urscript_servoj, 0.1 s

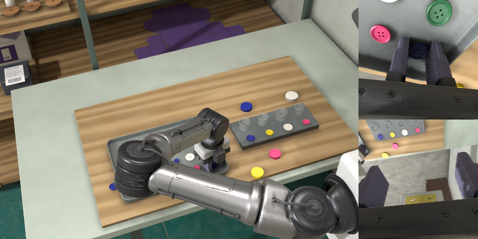R joints 128 7 -101 46 122 -111 41, 581 -75 1285, 0 0 -100, 0 -100 0, 94. L joints 107 58 -125 121 87 -68 72, 432 293 850, 0 0 -100, 21 -98 0, 26. Torso joints 241. Base. Camera -402 622 1949, 68 -19 -71, -32 -95 -5
servoj([2.2295, 0.1257, -1.7662, 0.8045, 2.1270, -1.9442, 0.7205]) # right
rq_move(0) # right
servoj([1.8642, 1.0173, -2.1757, 2.1050, 1.5258, -1.1856, 1.2643]) # left
rq_move(184) # left
set_torso([0.241])
set_base([0.000, 0.000, 0.0000])

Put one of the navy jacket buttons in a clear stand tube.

servoj([1.8800, 1.0236, -2.1662, 2.1104, 1.5424, -1.2037, 1.2502]) # left
rq_move(255) # left
